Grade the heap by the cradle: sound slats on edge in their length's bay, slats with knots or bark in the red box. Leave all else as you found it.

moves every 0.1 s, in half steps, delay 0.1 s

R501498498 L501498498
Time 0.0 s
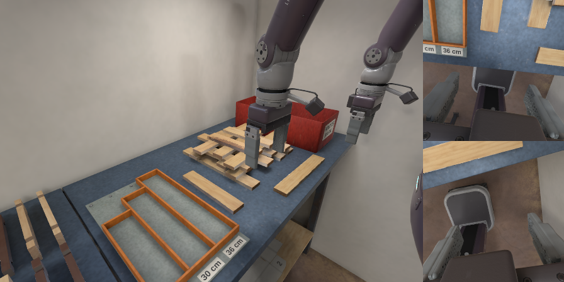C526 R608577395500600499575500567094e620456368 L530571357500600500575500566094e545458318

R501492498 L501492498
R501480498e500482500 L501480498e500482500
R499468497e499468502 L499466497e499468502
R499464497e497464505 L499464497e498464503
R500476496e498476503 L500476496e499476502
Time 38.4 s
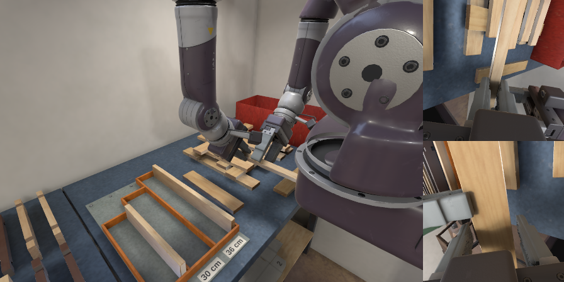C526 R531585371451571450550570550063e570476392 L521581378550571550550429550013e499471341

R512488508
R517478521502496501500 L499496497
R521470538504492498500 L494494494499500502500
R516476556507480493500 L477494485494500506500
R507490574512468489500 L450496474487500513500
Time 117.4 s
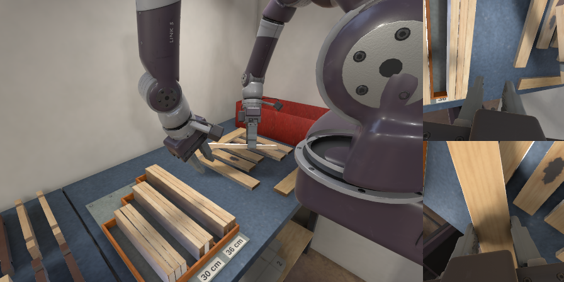C526 R531592407495590457510543590046e554477413 L496578363534587535562451562028e491461331

R500480402474550507500 L577460524525500473500
R499480403475550510500 L570472524521500478500
R499480403475550512500 L560486525518500483500
R502480410477548513500e493502488 L549508527510500488500e502514508
R502482420481544514500 L539524528
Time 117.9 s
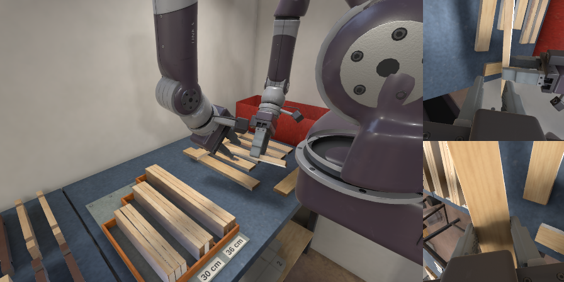C526 R531587382467578447541562566046e557473408 L513571370548572549551431551028e494461332

R501488443488534511500 L530532527502500497500
R500492464492522509500 L528532523
R502494479495510504500 L523528520
L519522515
L512516510
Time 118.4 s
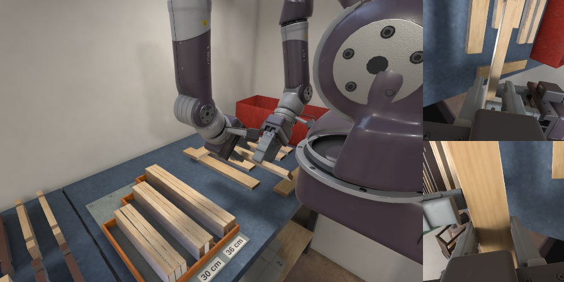C526 R531585371451571450550570551046e555475404 L520579376550571550550429550028e496469340

L508510505
hold
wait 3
L503498499
R501498498
R502498497
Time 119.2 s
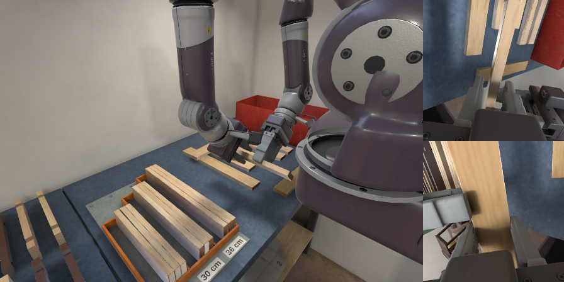C526 R531585371451571450550570551046e555475404 L521581378550571550550429550028e497471342

hold
hold
hold
L501500498502500501472
hold
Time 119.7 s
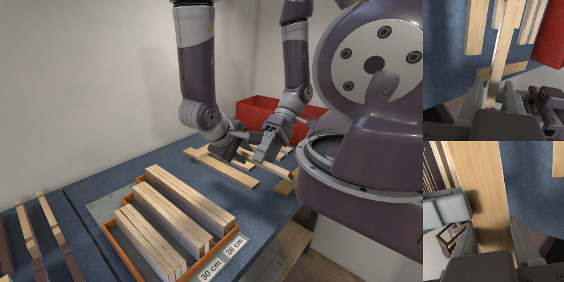C526 R531585371451571450550570551046e555475404 L521581378550571550550429550028e497471342

L501498498500500500500
R501498498
hold
hold
R501500498500502500517
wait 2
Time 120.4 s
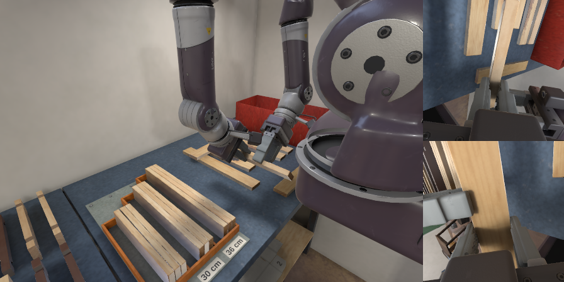C526 R531585371451571450550570550047e555475404 L521581378550571550550429550013e497471342

hold
R505494503
R512486508
R517478521502496501500 L496496495499500502500
R520472539504490498500 L489492488
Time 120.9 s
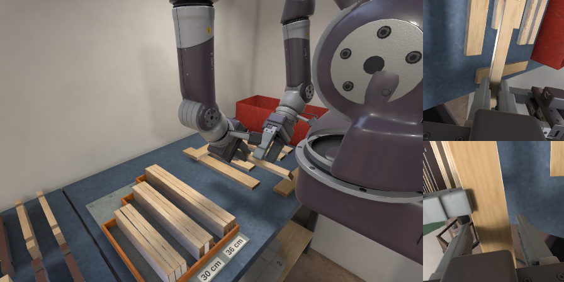C526 R532583372450571450550570550063e556474405 L521581378550571550550429550013e497471342

R514478559507480493500 L465492470493500507500
R503494576512466489500 L433496449486500515500
R492510588519456486500 L405502430479500522500
R484518597523452487500 L390510420474500526500
R482522601527450489500 L383516416470500528500
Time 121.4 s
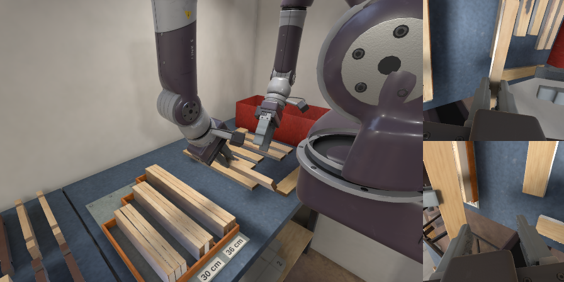C526 R533581390470579447539561569063e561468411 L505580366541581542557441557013e492466334

R481524602528448490500 L383518416470500528500
R481524605529448493500 L381516415470500531500
R480522604528450494500 L381516415470500531500
R479522606528450497500 L380514417470500531500
R477522604529448500500 L382514418470498531500
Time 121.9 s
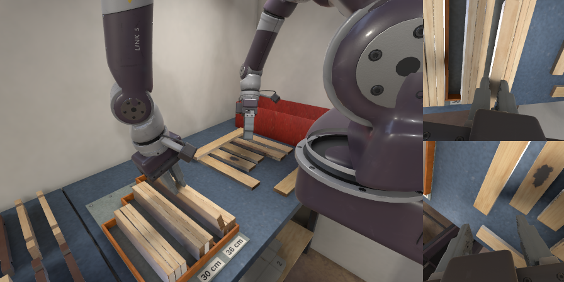C526 R528587417497591459505541591063e556474415 L475585345519596520568472568013e484463324

R476522606529448503500 L392518424472498527500
R476522606530448505500 L410524436476500525500
R475520608529448507500 L439528455483500518500
R473520607528448509500 L469528477491500511500
R473520607526448512500 L491520492
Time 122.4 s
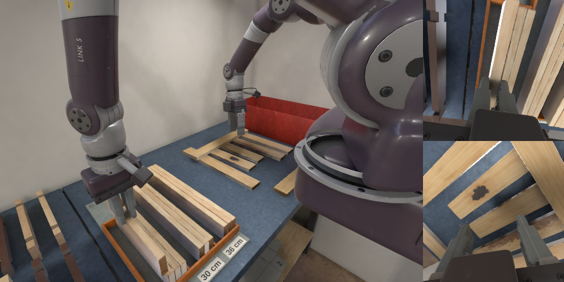C526 R521593445507598483461519590063e552486419 L452591330500600502571498571013e476467320

R471522606526448515500
R475524593522454514500 L503500499
R479530575517464514500
R486534551512476510500
R491530525507486507500
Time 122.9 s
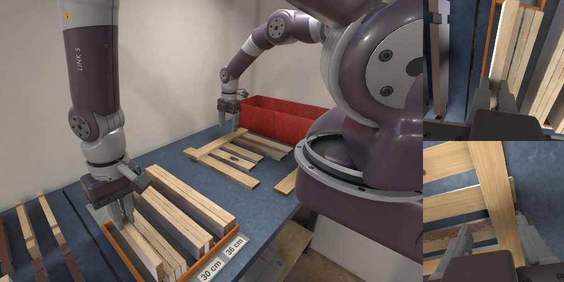C526 R515600468499600501429499570063e553500424 L451593329499600501571500571013e475470320

R497520508
hold
hold
hold
R500500500 L502502501
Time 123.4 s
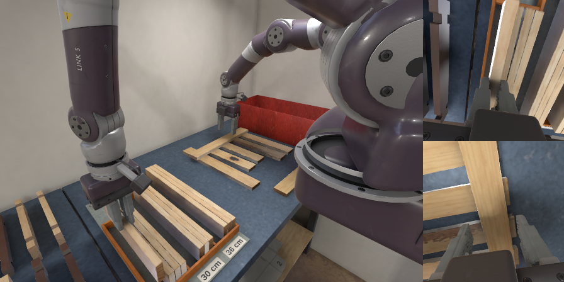C526 R514604470497600503426496567063e553506425 L451593329499600501571500571013e475470320

R500506500 L501510503501500498500
R500516500 L499524502
R500526500 L500534500
R500534500 L500536500
R501536498 L502534501
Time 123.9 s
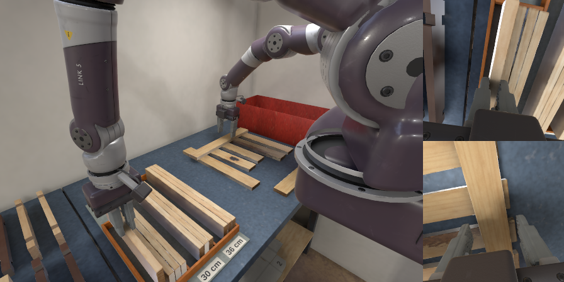C526 R514608470497600503426496567063e553510425 L451599330500600501571499571013e473474321

R504530498 L506524502
R503520499 L506512502
R503508499 L507504504
L507504504
R501498498 L505502503
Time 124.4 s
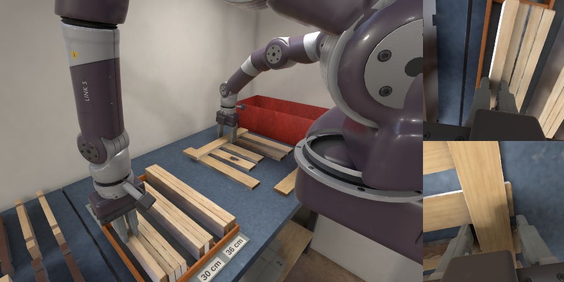C526 R514614470497600503426496567063e553518425 L452604331500600501571499571013e471479322

L504502501
hold
L503498499
hold
hold
hold
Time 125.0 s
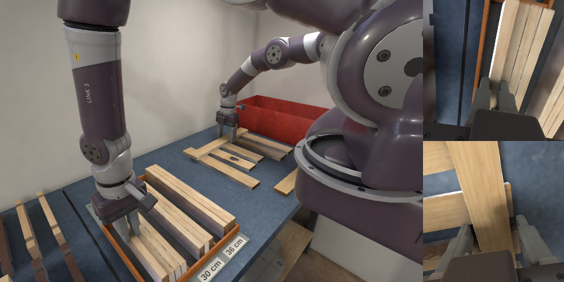C526 R513614470497600503426496567063e553518425 L452605331500600501571499571013e471480323

hold
R504496501
hold
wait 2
R501498498500500500460 L503498499500500500515
R501498498500500500460
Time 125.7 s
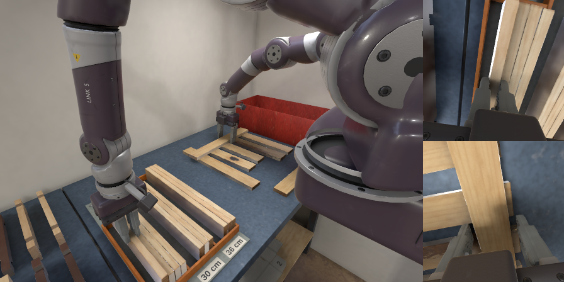C526 R514614471497600503426496567063e553518425 L452605331500600501571499571013e471480323

R504498498500500500460
R504498498500500500490
R504492498500500500490 L501496498
R501482498500500500490 L501490498
R502462497 L503478499
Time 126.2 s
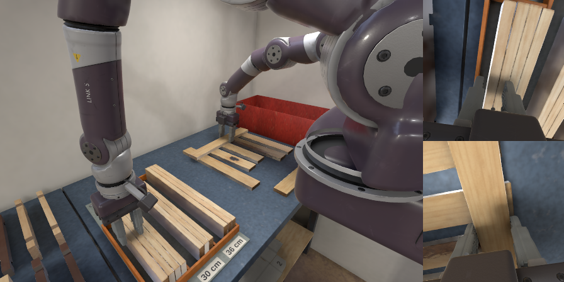C526 R514614470497600503426496567047e553517425 L452605331500600501571499571028e471480323

R505442492498504499500 L504464501
R511432479497510498500 L514454507504500498500
R522440459491522492500 L531450518507500493500
R532456437486532488500 L552454534512500489500
R539472418481542485500 L570462551514500485500
